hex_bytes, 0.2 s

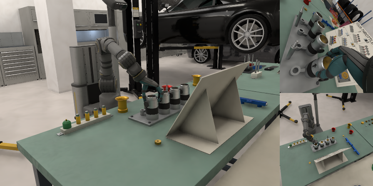R 44 313 975, 0 100 -1, 100 0 8, 51, tips 14 7 105, 19 71 105, 3 71 106. Base. Camera 419, -1 28 96, 100 4 0

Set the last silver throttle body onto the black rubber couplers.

8018027788008008003AE7FA7A17F37F486280080085B800800800800
